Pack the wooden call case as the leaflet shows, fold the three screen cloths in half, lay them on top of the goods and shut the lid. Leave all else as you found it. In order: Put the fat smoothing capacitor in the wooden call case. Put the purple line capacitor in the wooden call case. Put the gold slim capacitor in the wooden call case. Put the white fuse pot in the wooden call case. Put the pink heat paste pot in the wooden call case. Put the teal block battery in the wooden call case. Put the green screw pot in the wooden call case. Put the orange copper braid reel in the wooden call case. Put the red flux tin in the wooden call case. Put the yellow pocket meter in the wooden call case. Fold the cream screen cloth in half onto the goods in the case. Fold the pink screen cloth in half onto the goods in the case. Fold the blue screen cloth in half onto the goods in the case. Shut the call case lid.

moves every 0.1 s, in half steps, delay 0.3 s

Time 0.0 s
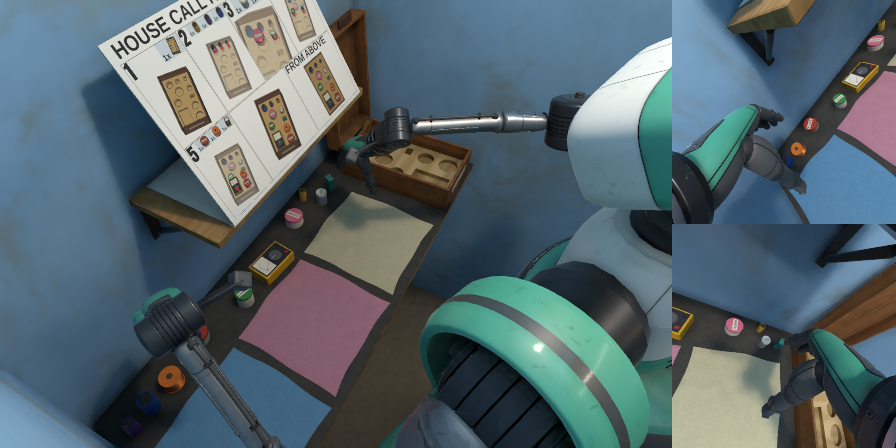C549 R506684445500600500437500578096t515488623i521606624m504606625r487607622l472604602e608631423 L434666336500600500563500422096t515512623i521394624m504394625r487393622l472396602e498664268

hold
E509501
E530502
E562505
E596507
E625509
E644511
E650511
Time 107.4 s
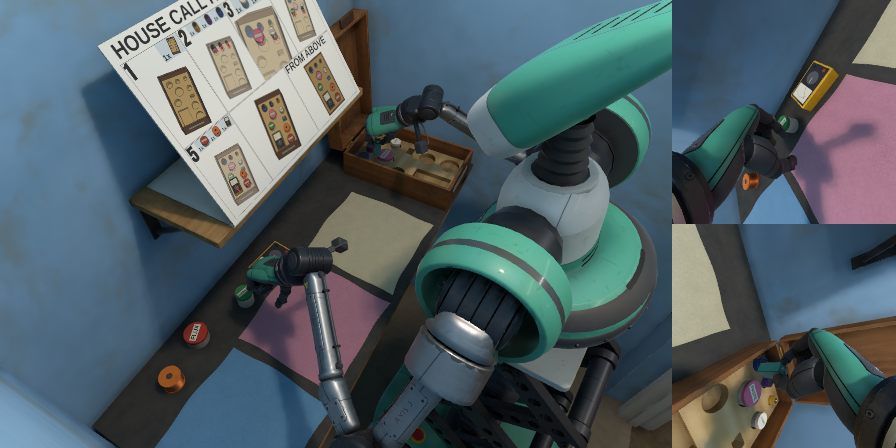C549 R524694492498588547400495505005t515532624i516558626m507544563r490543556l478542551e621690455 L459707378481597482569500428018t515476624i515430625m506457574r490460566l479461560e504680289

R560500547500536500500
R561504545500536497500
R552520540500532497500
R543540533500526500500
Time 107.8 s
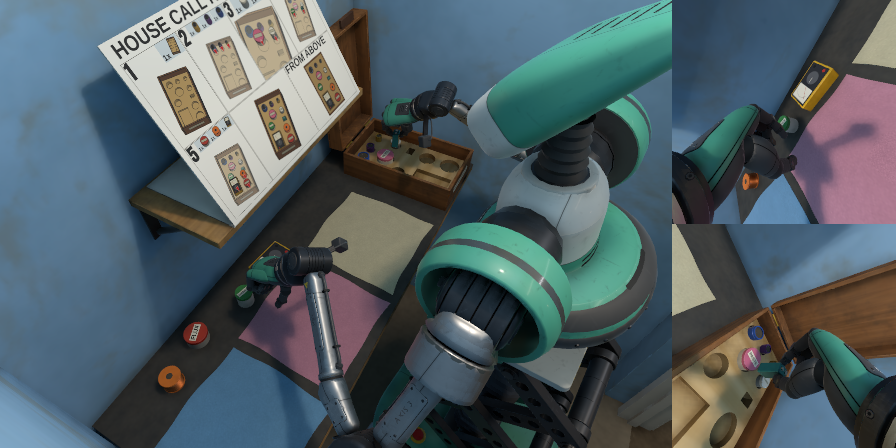C549 R537694501510589545405496530005t516532624i516559626m507544563r490543556l478542551e626690453 L459707378481597482569500428018t515476624i515430625m506457574r490460566l479461560e504680289

R525552520500516500500
R509552507
R500540500
R498526499
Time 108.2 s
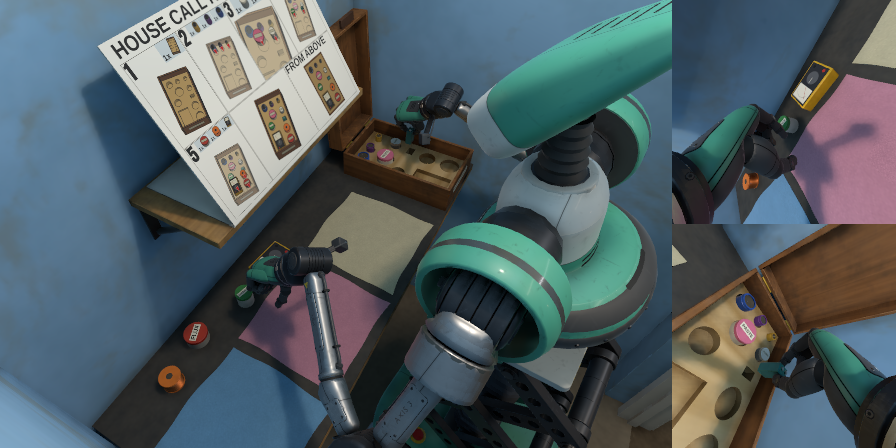C549 R547700508520589541413497550004t516532624i516559626m507544563r490543556l478542551e630690451 L459707378481597482569500428018t515476624i515430625m506457574r490460566l479461560e504680289

R501512498
hold
R500498500
hold
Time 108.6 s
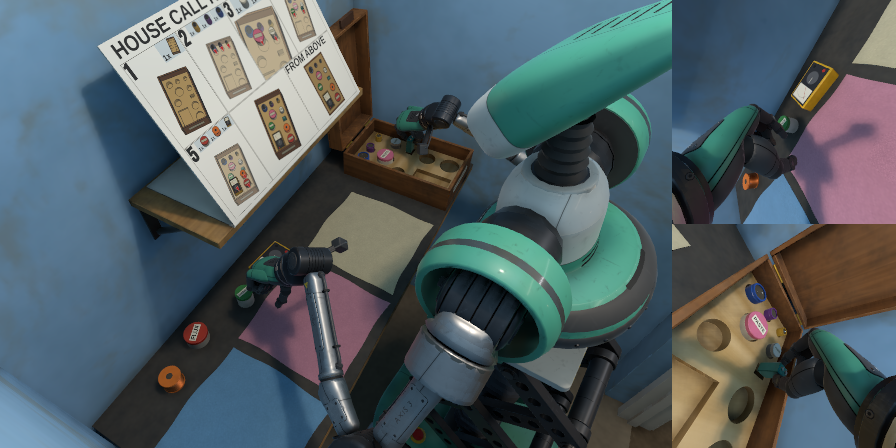C549 R548707509521589541414497551004t516532624i516559626m507544563r490543556l478542551e632692447 L459707378481597482569500428018t515476624i515430625m506457574r490460566l479461560e504680289

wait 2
R500498500501500498500
R500500500505502496500
R500502500508504496500
hold
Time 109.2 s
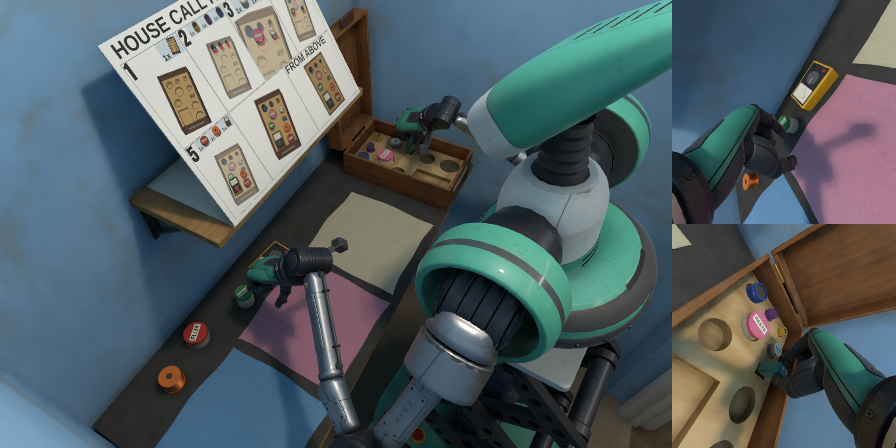C549 R548707509521589541414497551004t516532624i516559626m507544563r490543556l478542551e633692447 L459707378481597482569500428018t515476624i515430625m506457574r490460566l479461560e504680289

R501504498
R501506498
R500508500
R500510500
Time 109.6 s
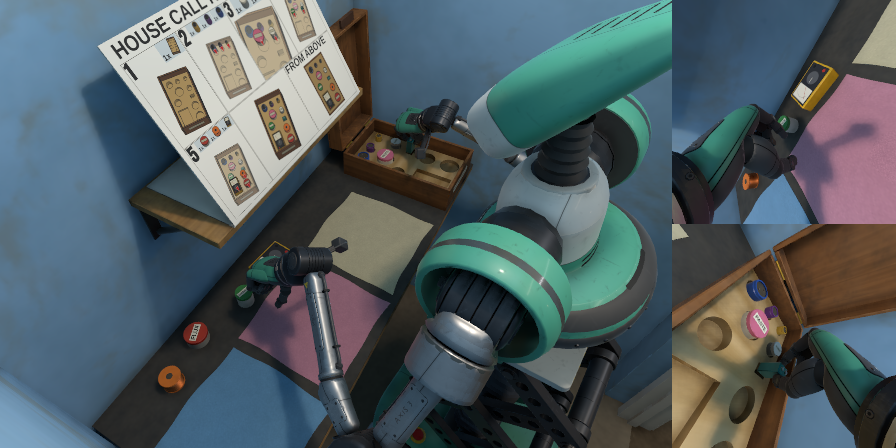C549 R548708509524587544415497552004t516532624i516559626m507544563r490543556l478542551e632692447 L459707378481597482569500428018t515476624i515430625m506457574r490460566l479461560e504680289

R500510500
R500510500
R500510500
R500510500
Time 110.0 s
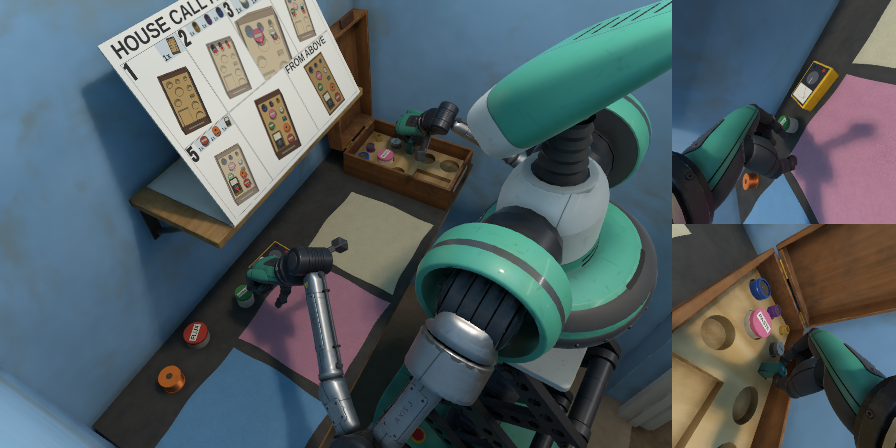C549 R548710509524587544415497552004t516532624i516559626m507544563r490543556l478542551e633692446 L459707378481597482569500428018t515476624i515430625m506457574r490460566l479461560e504680289

R500510500
R500510500
R500508500
hold
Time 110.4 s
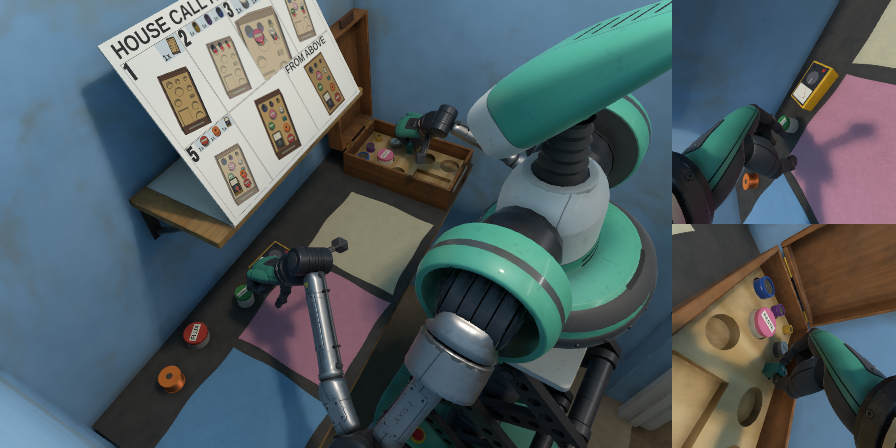C549 R548712509523587544415497552005t516532624i516558626m507544563r490543556l478542551e633692445 L459707378481597482569500428018t515476624i515430625m506457574r490460566l479461560e504680289

hold
hold
Rt502509497i501491497
Rt500501500i500499500
Rt500499500i500501500
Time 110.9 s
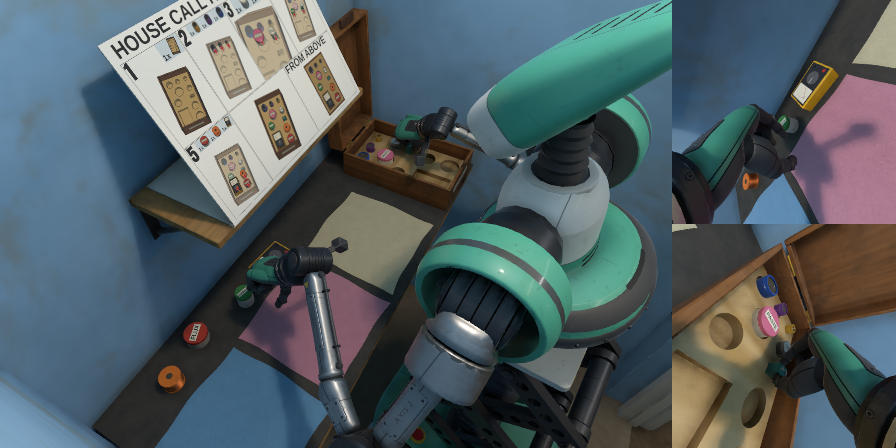C549 R548713509524587544415497552005t516532624i516558626m507544563r490543556l478542551e633692445 L459707378481597482569500428018t515476624i515430625m506457574r490460566l479461560e504680289

Rt500499500i500502500
Rt500499500i500502500
Rt500498500i500502500
Rt500496500i500503500
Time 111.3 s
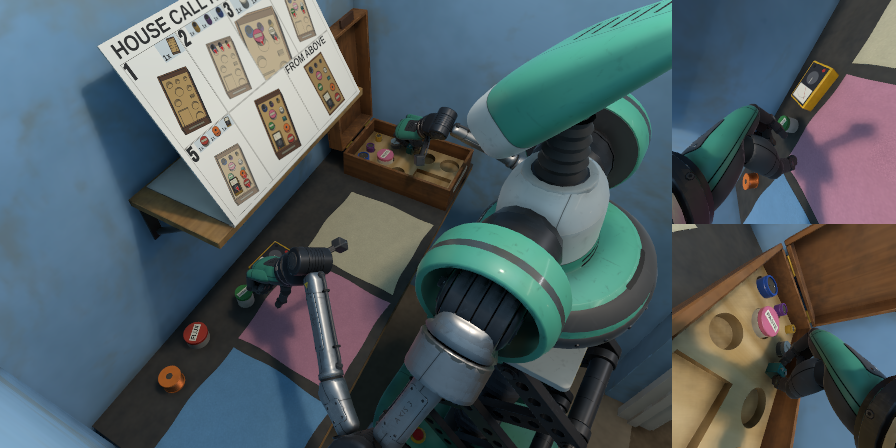C549 R548713509523587544415497552007t516530625i516560626m507544563r490543556l478542551e633692445 L459707378481597482569500428018t515476624i515430625m506457574r490460566l479461560e504680289

Rt500497500i499503500m500500501
Rt500499500i499503500m500500502r500499501l500499501
Rt500501500m500500502r500497503l500500503
Rm500499507r500498506l500499504
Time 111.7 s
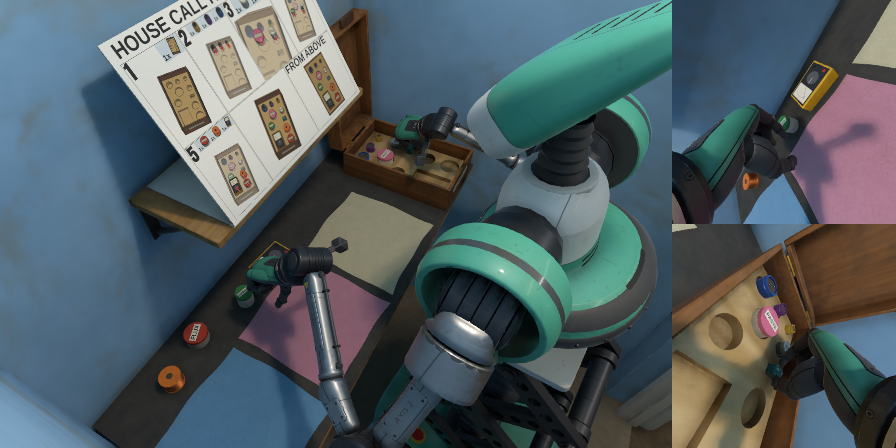C549 R548713509523587544415497552011t516528625i516562626m507544563r490543556l478542551e633692445 L459707378481597482569500428018t515476624i515430625m506457574r490460566l479461560e504680289

Rm500500505l501498506
Rm500500503r500500503
Rm499500502r500500502l500500502
Rt499501500r500500502l500500502
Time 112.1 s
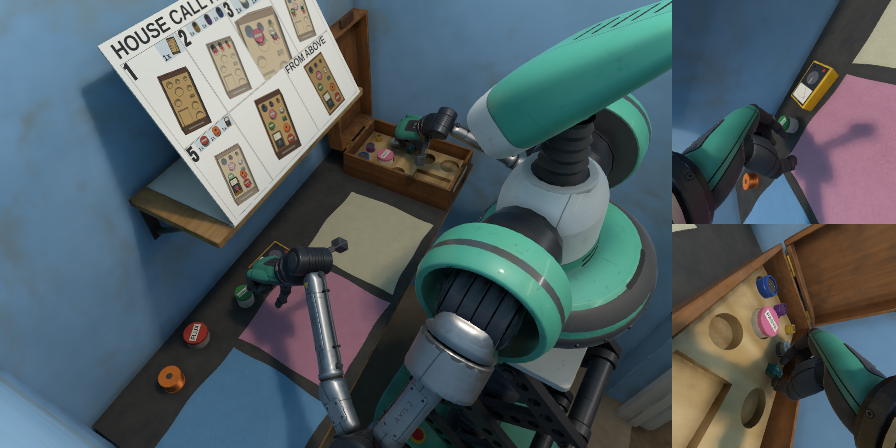C549 R548713509523587544415497552012t516527625i515565626m507544568r490540561l478541554e633692445 L459707378481597482569500428018t515476624i515430625m506457574r490460566l479461560e504680289

R500496500m500500502r500500502 Lt500506500i500494500
R501486498m500500502r500500502 L497500500500504500500t500511500i500489500
R501472498m500500502r500500502 L495500504499508502500
R500458500m500500502l501499501 L491502505499510502500
R498448496m500500502 L489502507500512503500
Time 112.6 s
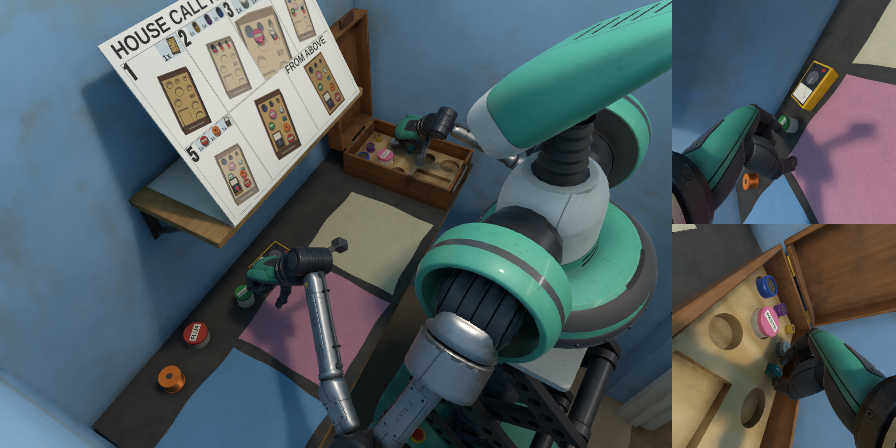C549 R548713509523587544415497552011t515528625i515566626m506544571r490540564l478540559e633692445 L459707378481597482569500427023t515479624i515427625m506457574r490460566l479461560e504680289

R495440486497498500500 L487502507500516503500
R492448471494496501500 L485502509500518503500
R487466452490494503500 L483502509500520503500
R483486437488492503500 L481504511499522504500
